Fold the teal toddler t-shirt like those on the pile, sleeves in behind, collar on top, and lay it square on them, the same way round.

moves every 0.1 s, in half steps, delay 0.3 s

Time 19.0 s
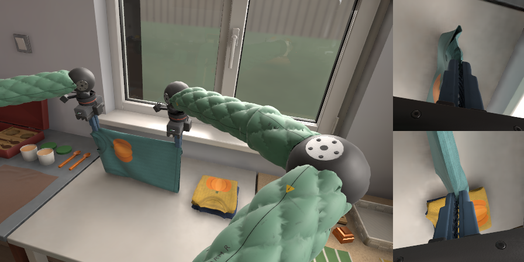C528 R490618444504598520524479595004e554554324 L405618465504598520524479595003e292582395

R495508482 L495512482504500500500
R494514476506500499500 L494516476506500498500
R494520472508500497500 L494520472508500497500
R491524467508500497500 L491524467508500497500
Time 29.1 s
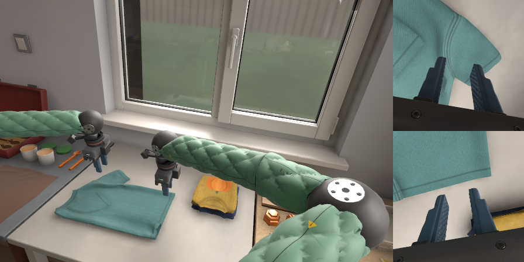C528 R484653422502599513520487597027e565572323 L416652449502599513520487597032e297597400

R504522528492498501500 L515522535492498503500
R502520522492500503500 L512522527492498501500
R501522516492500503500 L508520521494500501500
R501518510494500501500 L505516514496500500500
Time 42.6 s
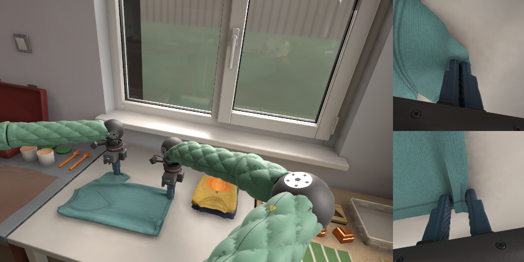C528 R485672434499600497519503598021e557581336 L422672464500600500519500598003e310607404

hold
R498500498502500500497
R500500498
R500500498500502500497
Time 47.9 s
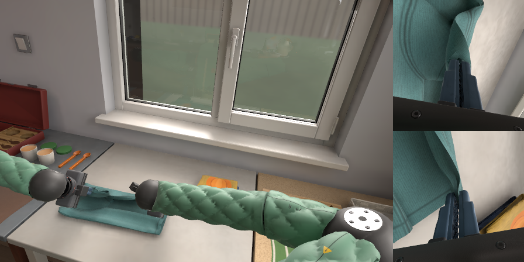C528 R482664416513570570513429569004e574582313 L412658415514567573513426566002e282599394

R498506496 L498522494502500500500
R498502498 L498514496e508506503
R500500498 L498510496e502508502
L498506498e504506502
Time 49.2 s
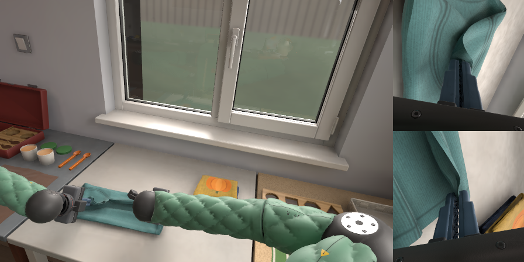C528 R482667416514568572513427567004e574584314 L412665413515564575513423563002e283604395

hold
hold
hold
hold
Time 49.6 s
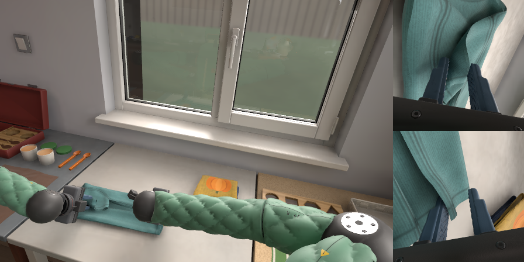C528 R482667416514568572513427567026e574584314 L412665413515564575513424563026e283604395

R498494494 L498494494498500500500
R497490490496500500500 L495492490496500500500
R496486482492500501500 L495486482492500501500
R494480476490500503500 L494482476488500503500
R494474472486500503500 L493476470484500503500
R494472472484500503500e496470494 L493472470480500504500
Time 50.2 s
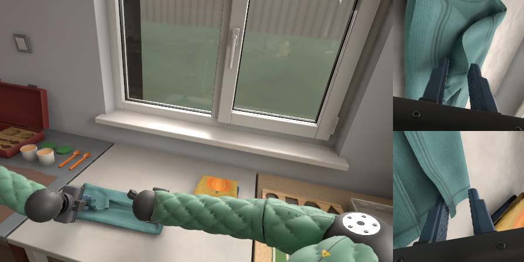C528 R482666414514571570513429569026e574583313 L412664411514567573513426565026e283603395

R492468475482500504500 L494470472480500504500
R492468477482500504500 L494468476480500504500
R494468478482500502500 L494468480480500504500
R494464480482500502500 L495464482480500504500
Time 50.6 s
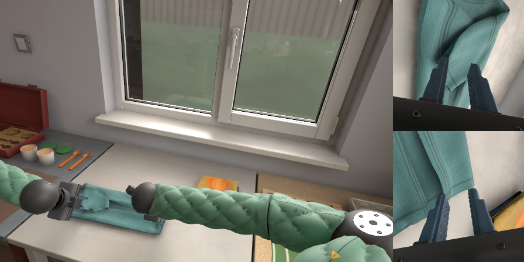C528 R480660408512578562515437576026e574577310 L411659405513576564515435574026e282598394

R495462484482500504500 L497464484480500504500
R497462488482500504500 L497462488480500504500
R497466492484500503500 L497466492482500504500e498480496
R496468494488500501500 L496468494486500503500
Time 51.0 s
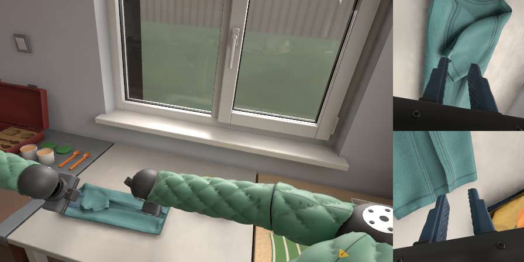C528 R480653405510585551516448584026e574572307 L410652402510585552517447583026e281593392

R498474496492500501500e491484507 L498474496490500501500
R498484496494500501500 L498484496492500501500
R498492498
hold
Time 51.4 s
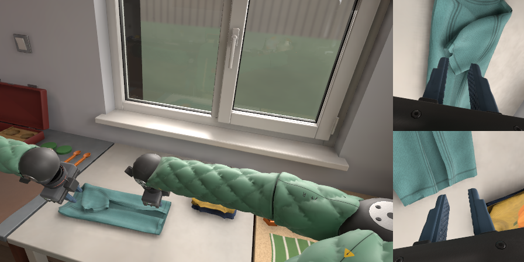C528 R479647404508590543517456588026e573568306 L410646400509590543518456588026e280589391

R500496498
hold
R498496498500500500516 L498498498500498500516
R498496500500502500500 L500498498
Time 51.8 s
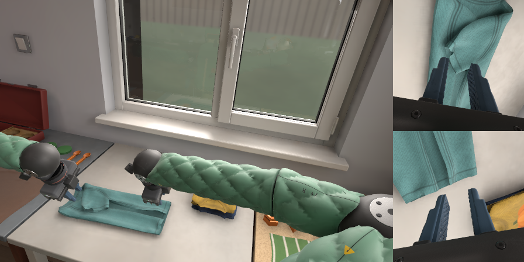C528 R479647404508591542517458589026e573568306 L410645400508591541518458589026e280589391

R500496502498506502500 L502496498500496500500
R501498506496510502500 L504496498500494498500
R501496510496514502500 L506496498500492496500
R501496514496518504500 L510496497498488496500
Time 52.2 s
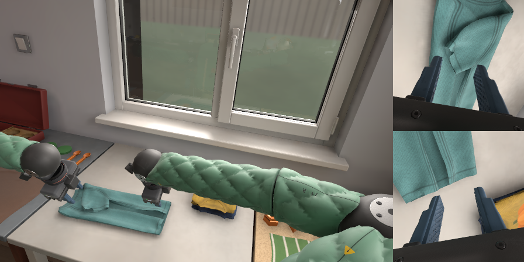C528 R480647404508591541519458589042e572567307 L410645400508591541516458589042e281589392

R502496518494522504500 L516494495498484496500
R504498520493528507500 L523494492496480496500
R502498522491534509500e477494536 L528494494496478494500
R504498524491536509500 L536494493496474494500
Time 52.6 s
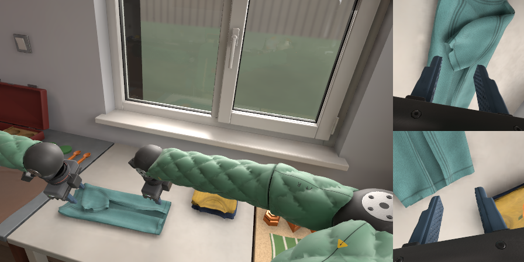C528 R480646407511593536532462587042e570567310 L412645400506591541507459591042e285588393

R502498524491536507500 L543494490495472492500
R504502520491536509500 L549496490495470492500
R502502518491538509500 L551498490495470492500e568504522
R502502518491538509500 L555498489495470492500e572500520
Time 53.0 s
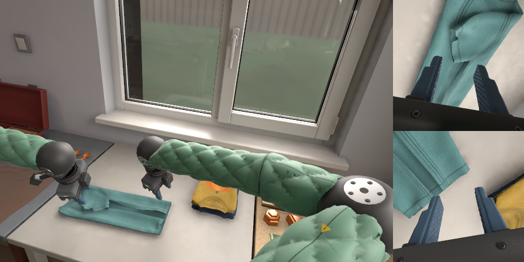C528 R481647412513596527555471578042e566565316 L420644399503592538489463592042e295588397

R501504516491536509500 L557498489495470492500
R501506514491536509500e479506532 L559500489493470493500
R501508514491538507500 L561502489493470493500
R501508512491538507500 L561504489495470492500
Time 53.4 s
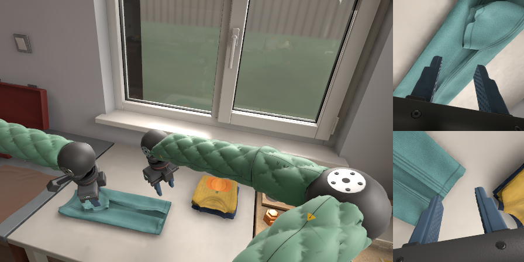C528 R482648416512598516576480562042e563566321 L432644397499594535466467588042e310587402

R501512510491538509500 L561506489495470492500
R501512506491536509500 L561506489495470492500
R501514506491536509500 L561506489495470492500e569514508
R498514504491538509500 L559508491495470492500e567516506
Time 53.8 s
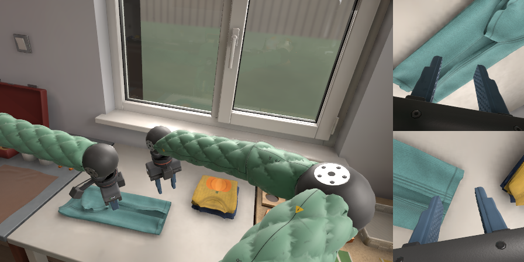C528 R483652419508600505593490536042e561567325 L447646395496595530443474578042e325589405

R498516502491538509500 L557510491493470493500e565518505
R498516500491536509500 L553514491493470493500e557528505
R500516500491534509500 L551514492495472492500e554528503
R500516498493530507500 L547516492495472492500
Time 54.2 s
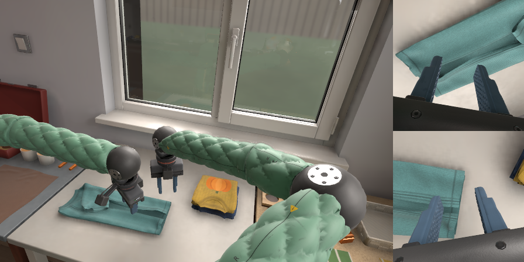C528 R483656420502600496600499509042e560570327 L460649393495597524426480564042e339591406

R500514498493526507500 L546516492495470492500
R498510496494520504500 L540518493495470492500
R498508496496516502500 L534522493495470492500
R498504496498512502500 L526522496495472492500
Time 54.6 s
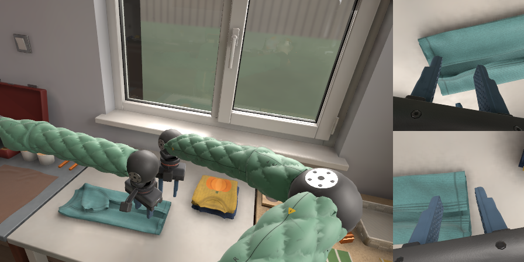C528 R484659421496599491599503490042e561573328 L470652392495598520415485550042e349595406

R498500498498506502500 L520518496495476492500
R498498498e493504511 L514516497498480494500
L508514499498482496500
L504512500498486496500
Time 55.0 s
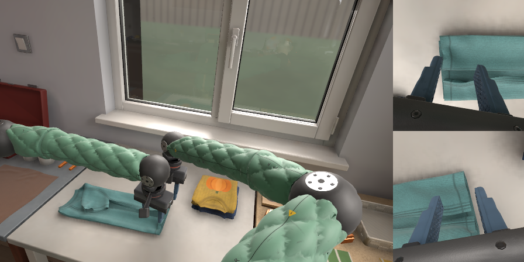C528 R484661420493599489598505481042e561574328 L476657391496599515406491532042e355601406

R498496498500502500500 L502508498498490496500
L500506498500492498500
hold
hold
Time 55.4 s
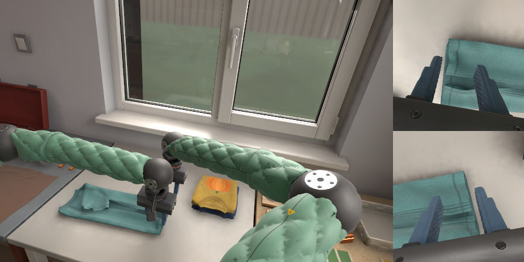C528 R484661420493599489598505481042e561573328 L478660391497599513403494521042e356604406

L498498498500500498500
hold
hold
R498502498 L498500498
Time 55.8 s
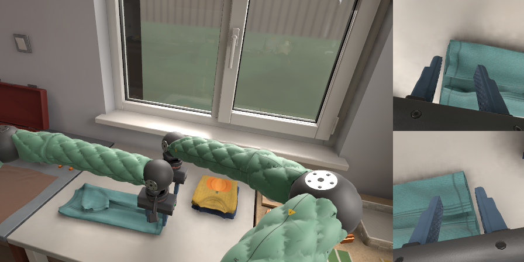C528 R484661420492599489598505480042e561573328 L478661391497599513402495519042e356604406

R498508498 L498506498
R496516498 L498514498e508510499
R496520498 L498520500
R496522498 L498522500
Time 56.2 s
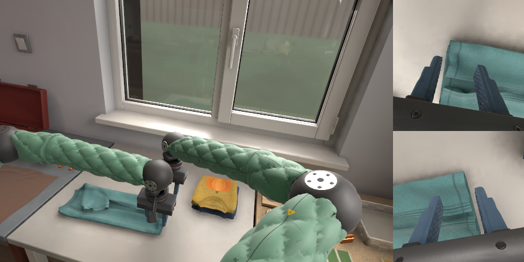C528 R484662420492599489598505480042e561574328 L478662391497599513402495519042e355605406

R496522498 L498524498
R496524498 L498524498500500500500
R496524498 L498522498
R496518498 L498516498
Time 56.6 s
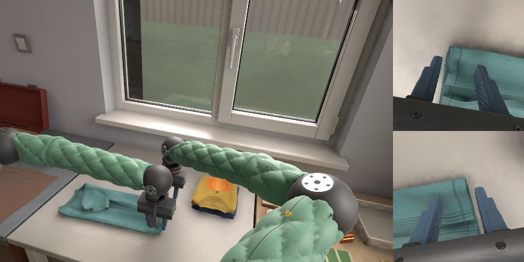C528 R483667420493599489598505480042e561576330 L478667391497599513402495519042e355607407

R496510498 L496510498
L496504498
hold
hold
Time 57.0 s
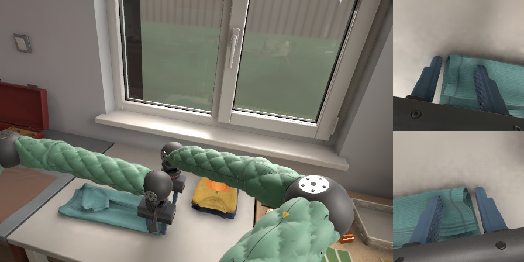C528 R483671420492599489598505480041e561578331 L478671391497599513402495519042e355609407

hold
hold
R498498498500500500497 L498498498500500500497
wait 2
R500500498500500498497 L500498500500500500497
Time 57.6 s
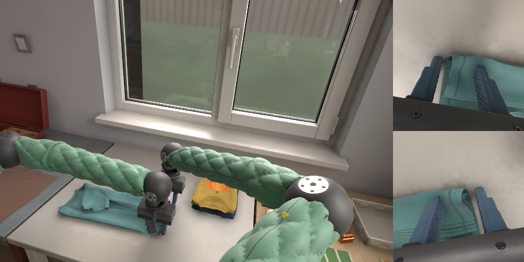C528 R483672420492599489598505480039e561578331 L477672391497599513402494519042e355610407

hold
R498498498500500500497 L498498498500500498497
L498498498
R498500498500500500497 L498498498500500500497
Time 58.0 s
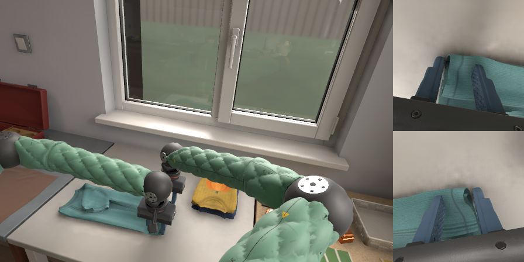C528 R483672420493599489598505480033e561578331 L478672391497599513402494519033e356610407

hold
R500498498500500498497 L498498498500500500497
hold
R498500500500500500497 L498498498500500498497
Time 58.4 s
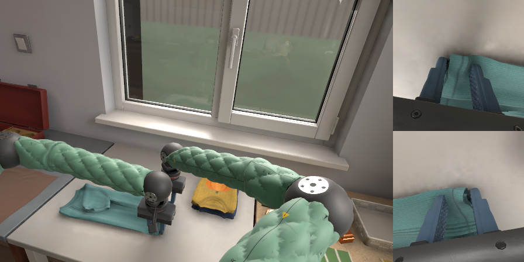C528 R482672420492599489598506480030e561578331 L477672391497599513402494519030e356610407

hold
R500498498500500498497 L500498498500500500497
hold
R498500498500500500497 L498500500500500500497
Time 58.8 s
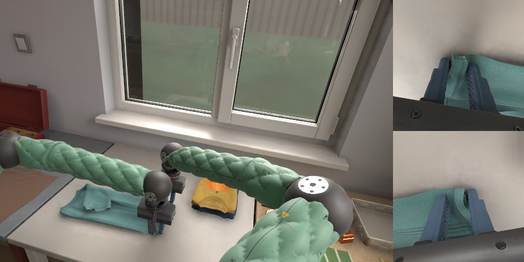C528 R482672420492599489598506481024e561579331 L477671391497599513402495519024e355610407

R498500498 L498498500
R500500498500500500497 L498498498500500498497
hold
R498500498500500498497 L498500498500500500497
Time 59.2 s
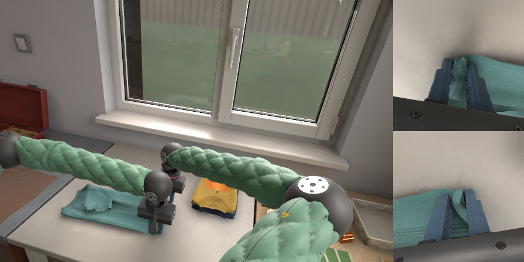C528 R483672420492599489598506481018e561579331 L477671391497599513402494519019e356610407

hold
R500500498500500498497 L500498498500500500497
hold
R498500498500500500497 L498500500500500500497
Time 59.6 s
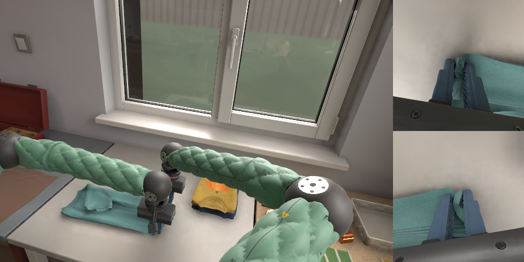C528 R483672420492599489598505481013e561578331 L477671391497599513402494519013e355610407

hold
R498500498500500500497
hold
hold
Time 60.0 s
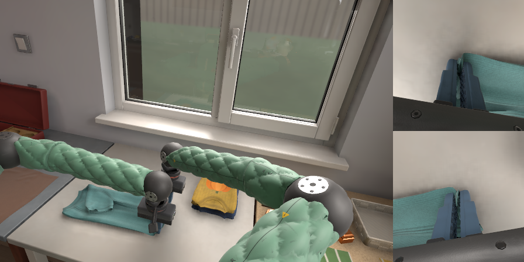C528 R483672420492599489598505481006e561578331 L477671391497599513402494519007e356610407

hold
hold
R500500498500500498508
hold
R498500498500500500508
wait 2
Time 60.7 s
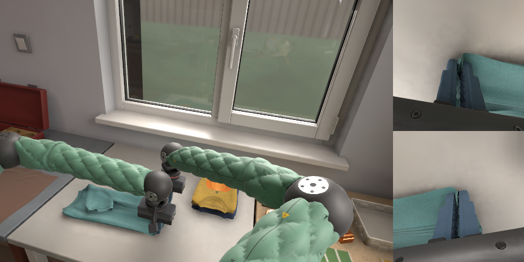C528 R483671420493599489598505481005e561578331 L477671391497599513402494519007e356610407

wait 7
R498496498500500500505 L498496498502500498497
R498492498e493500511 L498492498
R498484498 L498482498500500500500
R496472498 L496472498
R494464499 L494464499
